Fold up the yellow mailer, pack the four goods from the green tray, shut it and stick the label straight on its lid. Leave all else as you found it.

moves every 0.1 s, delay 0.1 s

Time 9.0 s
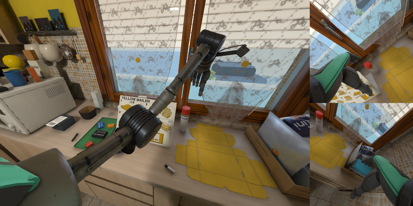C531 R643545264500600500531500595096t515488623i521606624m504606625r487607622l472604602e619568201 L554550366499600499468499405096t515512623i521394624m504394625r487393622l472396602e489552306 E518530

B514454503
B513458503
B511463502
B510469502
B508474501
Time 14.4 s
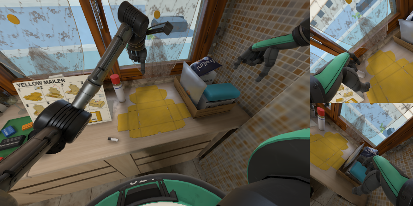C548 R584556339494600495465503593051t515501625i515591626m506543574r490540566l479539560e619562260 L487567361499600503515503401036t516491618i516422608m506456575r490460566l479461560e434565288 E489547

R456538515498490504500t500499500i500503500r500500501e495506509 L513549470501503500500t500495492i500501500e468508489
R456538515498490505500i500502500m500500501e493507512 L513550469t499499500i500502499l500500499e474508488
R456537515498490505500 L513550469500502499500t500495500i501506499m500500497r500499498l500499498e483515486
R456537515499490504500 L513550470500502499500t500499499i500500501m501500500r500499500l500500499
R456538515499490504500 L513550470501503500500i500499501r500500501
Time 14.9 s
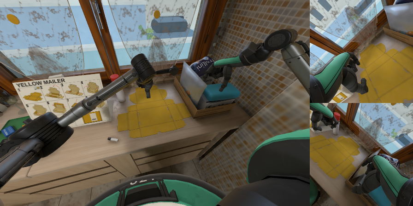C548 R562575347489599488448504586051t515501625i515592626m507543575r490540566l479539559e616563267 L494592346499600505511505401026t515483608i516426607m506456573r490460565l478461559e423572281 E489547

R456538515498490504500 L513548470m500500501
R456538515498490504500 L513549470501502500500l501500501
R455538515498491504500 L513549470501502500500
R455538515499491504500 L512550471502503500500
R455537515499490504500 L511550473
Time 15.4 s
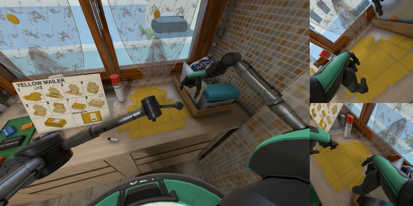C548 R540594354485597482434504575051t515501625i515592626m507543575r490540566l479539559e603574278 L500617331499600507507507401028t516483607i516423608m506456574r490460566l479461560e422584271 E489547

R456537515499490504500 L508542479501501500500
R456538515498490504500 L505523489
R456538515498490504500
R455538516499490503500
R457539515499491503500
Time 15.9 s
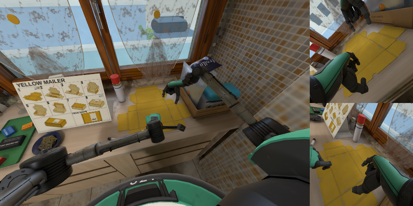C548 R518613362482595475422502562051t515501625i515592626m507543575r490540566l479539559e584582289 L503631324499600509505509401028t516483607i516423608m506456574r490460567l479461560e423588267 E489547

R460541514499492503500
R469534510499493503500
R482519505
hold
hold
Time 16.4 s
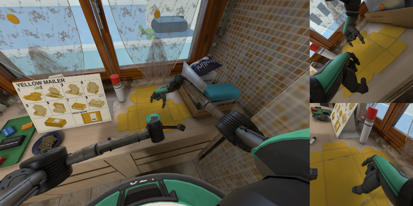C548 R504628367481594470415500553051t515501625i515592626m507543575r490540566l479539559e570583295 L503631324499600509505509401028t516483607i516423608m506456574r490460567l479461560e423588267 E489547

hold
R501515500 L500513500
R501530501 L501526501
R500535500 L501534501
R500527500 L501532502
